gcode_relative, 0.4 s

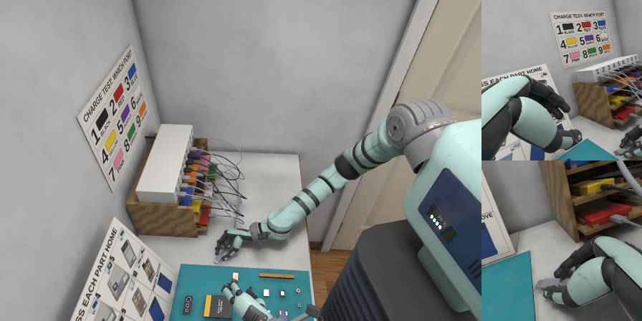R 477 -258 11, 68 53 -51, 62 -79 0, 7, tips 13 25 105, 13 53 105, 5 37 60. L 453 -66 208, 3 -72 -69, -78 42 -47, 26, tips 13 -20 104, 18 -58 105, 4 -58 105. Base. Camera 509 192 875, -14 -69 -71, -98 19 0

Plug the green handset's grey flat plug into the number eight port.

T1 G91 G1 X-0.7 Y0.2 Z-6.0 A0.0 B0.0 C0.3 S10.3
T1 M100 (thumb) -0.8 -2.7 -0.1
T1 M100 (index) 0.0 1.2 -0.1
T1 M100 (middle) 0.0 0.1 1.2
T2 G91 G1 X-0.2 Y0.0 Z0.1 A0.0 B0.0 C0.0 S26.1
